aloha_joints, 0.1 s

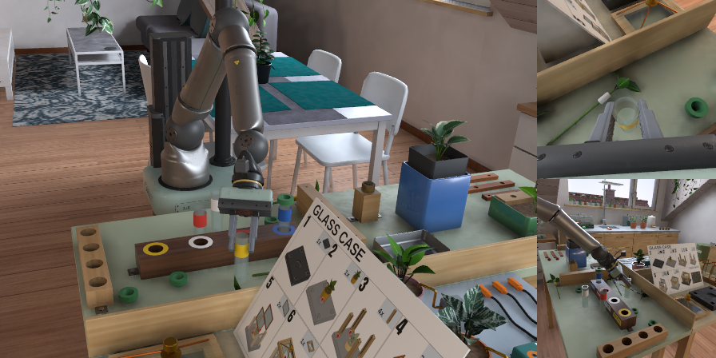R joints -28 26 -30 109 -48 12 -105, 661 -28 93, 64 -30 -71, -42 -91 0, 29. Torso joints 402. Camera 1649 -369 711, -85 34 -41, 35 93 4
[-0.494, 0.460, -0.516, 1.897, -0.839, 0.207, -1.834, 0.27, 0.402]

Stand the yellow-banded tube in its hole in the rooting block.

[-0.422, 0.385, -0.425, 1.882, -0.802, 0.282, -1.922, 0.22, 0.402]
